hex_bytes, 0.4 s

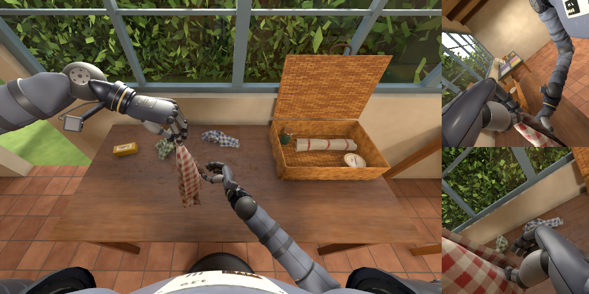R -58 587 337, -88 34 33, 35 -1 94, 28, tips 15 26 124, 21 69 125, 4 68 125, -12 69 121, -28 71 109. L -109 333 281, 34 94 -3, -93 34 9, 0, tips 13 -40 125, 20 -50 125, 4 -49 126, -13 -47 122, -28 -49 109. Base. Head 0 52. Camera 803, 0 79 62, 100 0 0

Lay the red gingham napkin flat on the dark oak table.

80780F8168508007E3B5E800800800800800800800800800800800800800800800800800800800800800FFF800800800800800800800800800800800800800800800800800800800800
